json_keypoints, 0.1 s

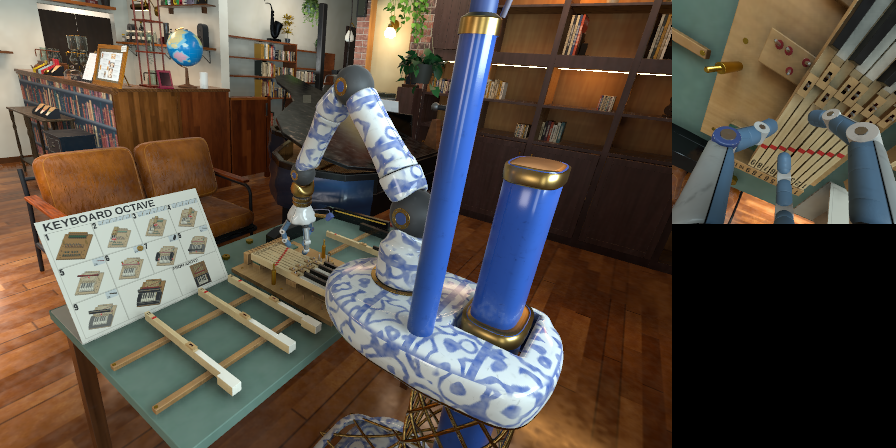R 482 -88 96, 5 -7 -100, -3 100 -7, 48, tips 0 -17 147, 34 20 147, -34 20 146. Base. Camera -282 758 650, 55 -74 -38, -78 -62 8
{"arm": {"points": [476.0, -79.2, 215.4, 483.1, -121.7, 98.4, 481.0, -54.1, 93.4], "thumb": [0.0, -17.2, 147.0], "index": [34.0, 19.6, 146.8], "middle": [-34.0, 19.8, 146.5]}, "base": [0.0, 0.0, 0.000]}

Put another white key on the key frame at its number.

{"arm": {"points": [472.2, -45.9, 233.3, 478.5, -86.4, 115.5, 476.4, -18.2, 111.7], "thumb": [0.0, -17.1, 147.0], "index": [34.3, 19.7, 146.5], "middle": [-34.6, 19.9, 146.1]}}
